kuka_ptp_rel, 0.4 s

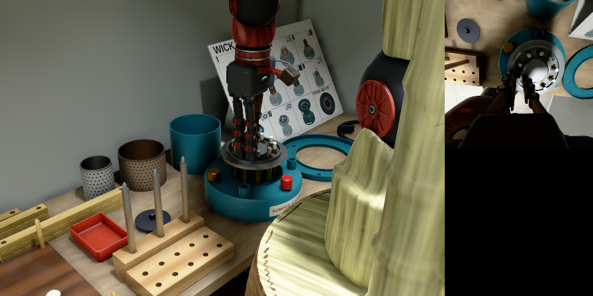R joints 31 5 35 112 1 27 -37, 403 -218 142, 1 0 -100, 9 -100 0, 14. Torso joints 270. Camera -80 435 564, 57 -68 -46, -77 -64 -1

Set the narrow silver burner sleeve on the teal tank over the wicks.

PTP_REL {A1 -0.14, A2 -1.28, A3 -0.96, A4 0.40, A5 -0.06, A6 1.88, A7 0.21}
GRIP(53.8)
